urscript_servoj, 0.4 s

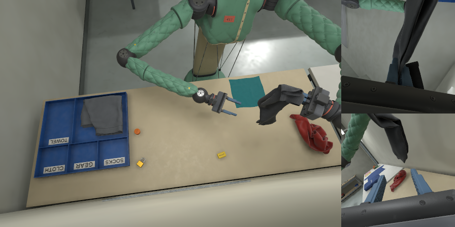R joints 66 64 -76 121 -3 3 99, 746 -140 341, 51 86 -1, 81 -48 -33, 56. L joints 94 24 -76 71 -5 82 -72, 818 -59 638, -62 -78 0, 78 -62 -3, 4. Torso joints 716. Base. Camera 1086 -523 1237, -37 3 -93, 13 99 -2
servoj([1.1594, 1.1140, -1.3245, 2.1191, -0.0520, 0.0536, 1.7297]) # right
rq_move(125) # right
servoj([1.6399, 0.4205, -1.3225, 1.2316, -0.0786, 1.4375, -1.2600]) # left
rq_move(246) # left
set_torso([0.716])
set_base([0.000, 0.000, 0.0000])

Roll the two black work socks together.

servoj([1.6389, 0.4157, -1.3120, 1.2263, -0.0870, 1.4426, -1.2860]) # left
rq_move(255) # left
set_base([0.000, 0.000, -0.0003])
